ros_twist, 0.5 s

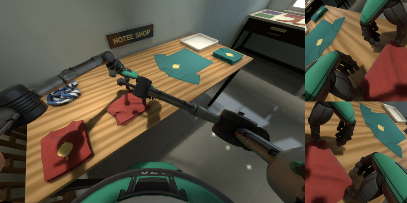R 468 35 865, -2 10 -99, 94 -34 -6, 38, tips 15 20 124, 21 74 125, 4 73 125, -13 75 122, -28 77 109. L 561 117 866, -9 2 -100, -30 95 5, 39, tips 15 -20 124, 21 -74 125, 4 -74 125, -12 -75 122, -27 -77 109. Base. Head 0 48. Camera 117 0 1322, 60 0 -80, 0 -100 0

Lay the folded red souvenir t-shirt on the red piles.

right_twist: {linear: {x: 0.000, y: 0.000, z: -0.063}, angular: {x: 0.00, y: 0.00, z: 0.00}}
right_gripper: {position: 0.039}
right_thumb: {thumb_x: 0.000, thumb_y: 0.000, thumb_z: 0.000}
right_index: {index_x: 0.000, index_y: 0.000, index_z: 0.000}
right_middle: {middle_x: 0.000, middle_y: 0.000, middle_z: 0.000}
right_ring: {ring_x: 0.000, ring_y: 0.000, ring_z: 0.000}
right_little: {little_x: 0.000, little_y: 0.000, little_z: 0.000}
left_twist: {linear: {x: 0.001, y: 0.000, z: -0.063}, angular: {x: 0.00, y: 0.00, z: 0.00}}
left_gripper: {position: 0.040}
left_thumb: {thumb_x: 0.000, thumb_y: 0.000, thumb_z: 0.000}
left_index: {index_x: 0.000, index_y: 0.000, index_z: 0.000}
left_middle: {middle_x: 0.000, middle_y: 0.000, middle_z: 0.000}
left_ring: {ring_x: 0.000, ring_y: 0.000, ring_z: 0.000}
left_little: {little_x: 0.000, little_y: 0.000, little_z: 0.000}
cmd_vel: {linear: {x: 0.000, y: 0.000}, angular: {z: 0.000}}
head: {pan: 0.00, tilt: 0.00}
